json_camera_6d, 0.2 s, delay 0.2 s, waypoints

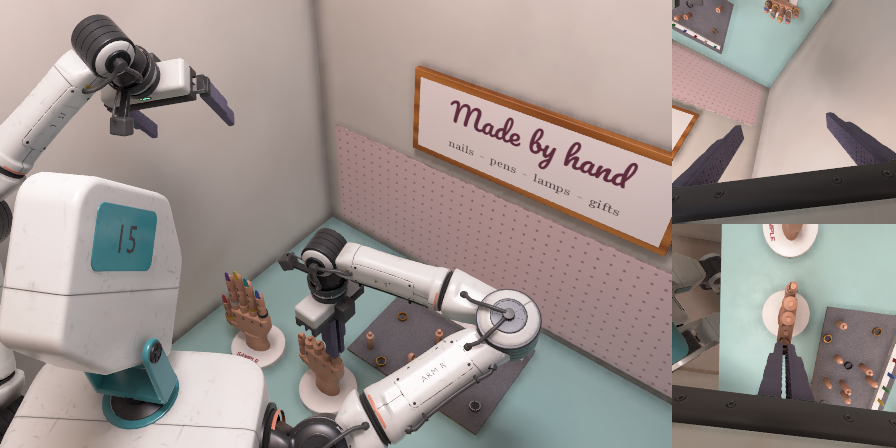R -2 235 1138, 6 73 68, 66 -54 52, 6. L -247 -171 1017, 19 22 96, -98 12 17, 128. Base. Camera 1930, -6 -73 -68
{"right": {"position": [-0.002, 0.235, 1.138], "rotation": [-0.746, -0.417, 0.519, 0.663, -0.537, 0.521], "gripper": 0.006}, "left": {"position": [-0.247, -0.171, 1.017], "rotation": [0.080, 0.968, -0.238, -0.978, 0.122, 0.171], "gripper": 0.128}, "base": [0.000, 0.000, 0.000]}

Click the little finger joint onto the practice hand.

{"right": {"position": [-0.002, 0.224, 1.129], "rotation": [-0.747, -0.416, 0.519, 0.662, -0.535, 0.525], "gripper": 0.013}, "left": {"position": [-0.248, -0.171, 1.017], "rotation": [0.080, 0.968, -0.238, -0.978, 0.122, 0.170], "gripper": 0.128}, "base": [0.000, 0.000, 0.000]}
